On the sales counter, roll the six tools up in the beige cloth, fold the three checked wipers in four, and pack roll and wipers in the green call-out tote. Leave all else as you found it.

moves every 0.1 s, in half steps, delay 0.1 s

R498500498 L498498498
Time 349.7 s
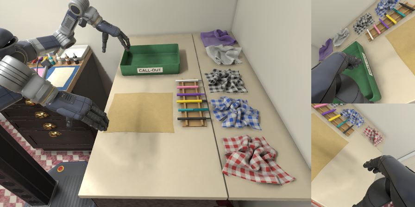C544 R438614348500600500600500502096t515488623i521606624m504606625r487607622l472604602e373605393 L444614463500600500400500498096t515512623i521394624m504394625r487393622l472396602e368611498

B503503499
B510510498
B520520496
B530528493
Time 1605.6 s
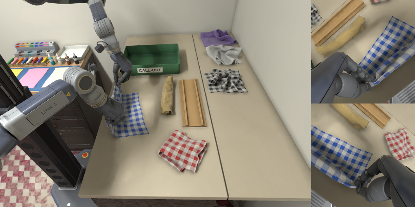C544 R447637370462592511592536511000t515538625i525549625m507553625r490543556l478542551e396589298 L448636427461592493410463521000t515464626i525452625m505452625r490457556l478458551e423566511

R470528501498498510500 L468530501504502508500
R470528501498498510500 L468528501502504508500
R470528503500496512500t501518494i496492497 L470528503502504510500
R470528503500496512500t501520493i496491496 L468530501502502510500
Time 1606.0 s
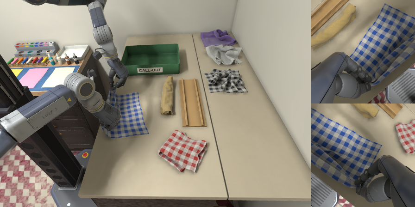C544 R441644371455589509589544513000t515538625i525549625m507553625r490543556l478542551e394590298 L441642427454589496413456522000t515464626i525452625m505452625r490457556l478458551e422569511

R470528501500498510500i496490496 L468528501502502510500e500508496
R472524501500498508500 L472524501502502508500e502504496
R478520501500498506500 L476520501502502506500
R484516501500498506500t502521492m499491495 L482516501500502506500
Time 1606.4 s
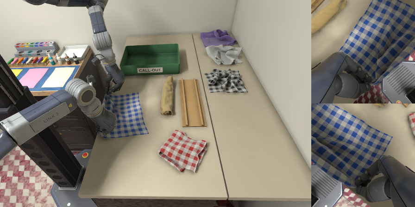C544 R434650371448585508585550515000t515538625i525549625m507553626r490543556l478542551e392592299 L435648427448585497417450522000t515464626i525452625m505452625r490457556l478458551e421572510

R488510500t501518493i496491496m499492496 L490510502
Rt501513496i497493498m499494498
Rt501511497i498494498m499495498 L496500500
Rl500500501
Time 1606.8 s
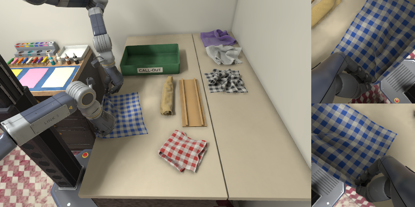C544 R432652371446584507584552515000t515537625i524550626m507553626r490543556l478542551e391592299 L433650427446584498418448523000t515464626i525452625m505452625r490457556l478458551e421573509

hold
hold
R502494500t501512496 L502494500
R506488500498500496500 L508490500500500498500
R512480498498502494500r500500501l501500500 L514484501500498494500
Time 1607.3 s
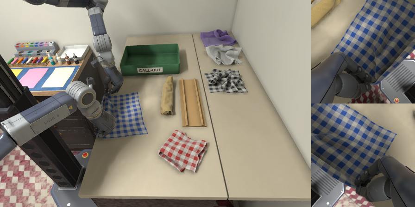C544 R433651371446584507584552515000t515537625i525549625m507553626r490543556l478542551e391592299 L433650427446584498418448523000t515464626i525452625m505452625r490457556l478458551e421573509

R518472499500502492500 L520478501498498490500
R524464499502502488500 L528472501498498488500
R530458497501504486500 L534466499498498488500
R532454497501504486500e516488493 L536462497499496486500
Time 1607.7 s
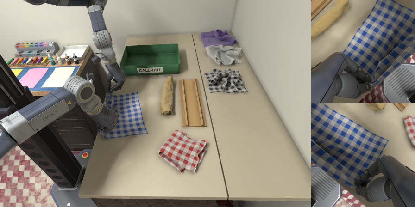C544 R439644371454588509588545514000t515537625i525549625m507553626r490543557l478542551e393591298 L439644427453588496414455522000t515464626i525452625m505452625r490457556l478458551e421570510

R534452497501504484500e518486493 L538460497497496484500
R534452497501504484500 L540460498497498484500
R534450499501504484500 L540460500499496484500e510478502
R536452499501504484500 L540460500499496484500
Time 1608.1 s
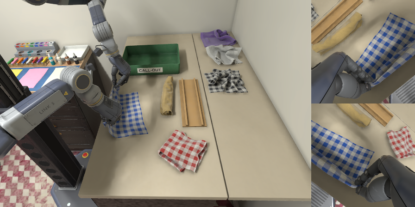C544 R446635370463592510593536511000t515537625i525549625m507553626r490543557l478542551e396589297 L448637426462592493409464521000t515464626i525452625m505452625r490457556l478458551e422568511

R536454497501502484500 L540462498497496486500
R538454495501502486500 L540464498497496486500
R540456498501504486500 L542464498499498486500
R540460498501504486500 L544464498499498486500
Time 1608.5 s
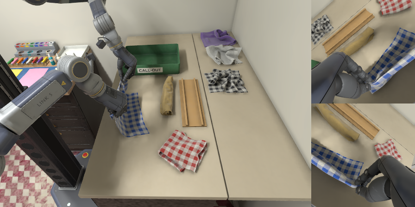C544 R455625370474596511596525509000t515537625i525549625m507553626r490543557l478542551e400586297 L458629426473596491405475518000t515464626i525452625m505452625r490457556l478458551e424565511

R542460498501504486500e524482499 L544466498499496486500e510484496
R544460498501504486500e524480499 L544468498499496486500e514484499
R542460498503502486500e524482501 L544468496497496486500e510488494
R542462496501502486500 L544468496497498486500
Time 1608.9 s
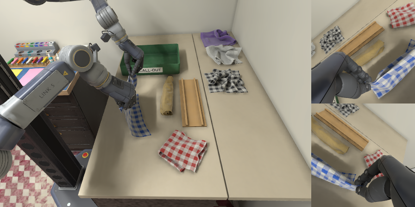C544 R467615370486598512599513506000t515537625i525549625m507553626r490543557l478542551e407582297 L470620425485598489402487516000t515464626i525452625m505451625r490457556l478458551e427561510

R544462496500504488500 L544468498499498486500
R544460498500504488500 L544468498499496486500
R542460498501502486500 L544468498499496486500
R542462498501502486500 L544468496498496488500e514486491
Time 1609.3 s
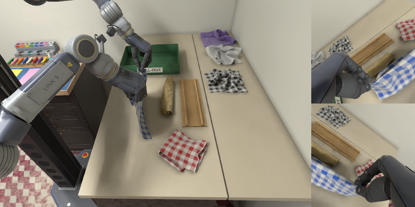C544 R478606369496599513600504504000t515537625i525549625m507553626r490543557l478542551e412578298 L481613424496599487401497513000t515464626i525452625m505451625r490457556l478458551e429559509

R544462498501504486500 L542470496498498488500e512488492
R540464498500504488500 L540472498498498488500e510492492
R536470497500502490500 L536478497498498490500e508496494
R530478499500502490500 L528484497498498492500e508498492
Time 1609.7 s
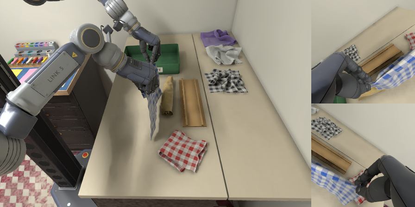C544 R488599368505599513600495502000t515537625i525549625m507553626r490543557l478542551e416575300 L491607424504599486401506512000t515464626i525452625m505451625r490457556l478458551e431557507

R524486499500502492500 L522490499498498494500e506498494
R516494499 L516496501
R512498498 L510500500500500498500
R508502498500500498500 L506504498500500498500
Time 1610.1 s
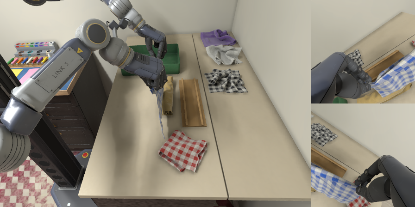C544 R493596368509599513600490501000t515537625i525549625m507553626r490543557l478542551e418574300 L496606423508599485401509511000t515464626i525452625m505451625r490457556l478458551e432556506

R504502498 L504504500
R502502500
L500500500
R498500500
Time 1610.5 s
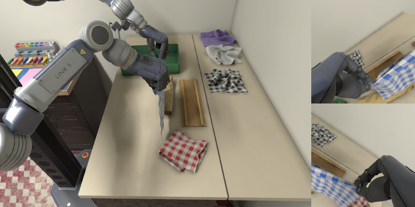C544 R495597368510599513599490501000t515537625i525549625m507553626r490543557l478542551e418574301 L498606423508599485401510511000t515464626i525452625m505451625r490457556l478458551e432557506

hold
hold
hold
hold
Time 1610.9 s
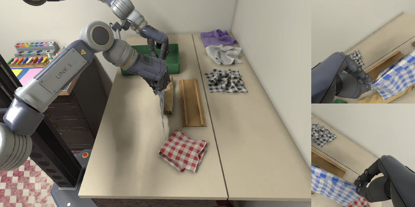C544 R495597368510599513599490501000t515537625i525549625m507553626r490543557l478542551e418574301 L498607423508599485401510511000t515464626i525452625m505451625r490457556l478458551e433557505

hold
R496498500
hold
hold
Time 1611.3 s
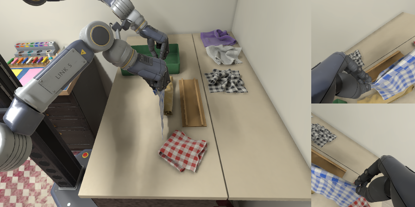C544 R495597368510599513599490501000t515537625i525549625m507553626r490543557l478542551e418574301 L498607423508599485401510511000t515464626i525452625m505451625r490457556l478458551e433557505

hold
hold
hold
hold
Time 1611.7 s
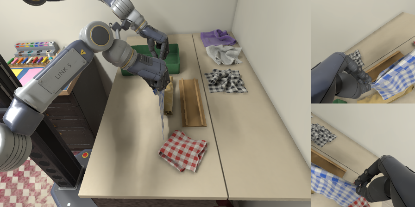C544 R495597368510599514599490501000t515537625i525549625m507553626r490543557l478542551e418574301 L498607423508599485401510511000t515464626i525452625m505451625r490457556l478458551e433557505

hold
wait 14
R496502500 L496502500
R496506500500500502500 L496504502
R494510500 L494508502500500502500
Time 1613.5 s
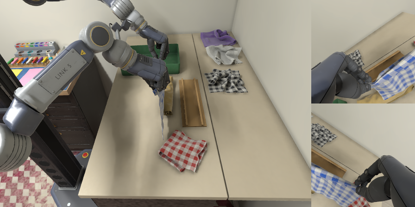C544 R495598368510599513600490501000t515537625i525549625m507553626r490543557l478542551e418575301 L498607423508599485401510511000t515464626i525452625m505451625r490457556l478458551e432558506

R492514500502500502500e496500498 L494512502
R488520500502500504500 L492516500500500502500
R484524499500500506500 L488518502500500504500
R480526501500500508500 L486520501502500506500
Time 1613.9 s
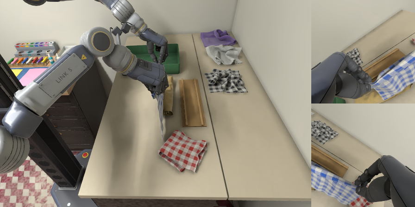C544 R493602368507599514600493501000t515537625i525549625m507553626r490543557l478542551e416575300 L496610423507599485401508511000t515464626i525452625m505451625r490457556l478458551e432559505

R476528501500498508500 L482520501502500506500
R470528501500498508500 L478522501500502508500
R468528501500500510500 L474524503500502508500e498502500
R466528503500500510500 L474524503502500508500
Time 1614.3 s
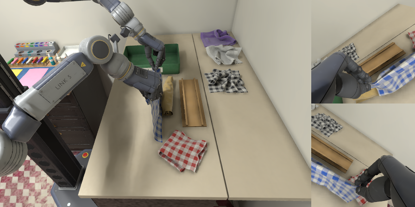C544 R487609368499599514600500501000t515537625i525549625m507553626r490543557l478542551e413579300 L492616424500599486401502512000t515464626i525452625m505451625r490457556l478458551e431561506

R466528503500500510500 L474524503502500510500
R468528501500500510500 L472524501502502510500
R468530501500500510500 L472524501502502508500
R468530501500500508500e486508497 L472524501502502510500
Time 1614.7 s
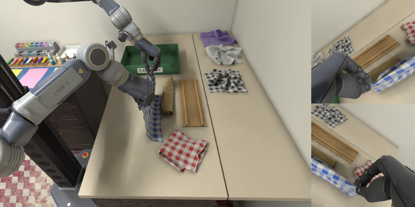C544 R480615368493599514600507502000t515537625i525549625m507553626r490543557l478542551e411582300 L487621424494599487401495512000t515464626i525452625m505451625r490457556l478458551e430562506

R468528503500500508500 L472524503502502510500
R468528503502500510500 L472524503502502510500
R466530503502500510500 L472524501502502510500
R466530501500500510500 L472524501502500508500
